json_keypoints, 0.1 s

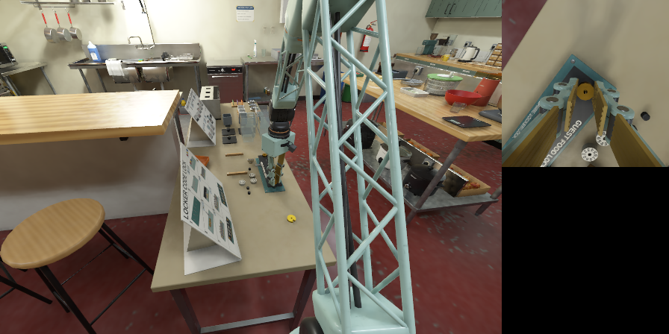R 645 -320 59, 0 0 -100, -13 99 0, 24. Base. Head -31 36. Camera 55 165 680, 69 -41 -59, -51 -86 0
{"arm": {"points": [645.6, -320.4, 179.0, 647.9, -341.8, 58.9, 642.3, -298.2, 59.1]}, "base": [0.0, 0.0, 0.000], "head": [-0.538, 0.628]}

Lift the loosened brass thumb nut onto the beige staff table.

{"arm": {"points": [645.8, -320.0, 179.1, 649.9, -328.7, 59.0, 640.5, -310.8, 59.1]}, "base": [-0.1, -0.1, 0.000]}
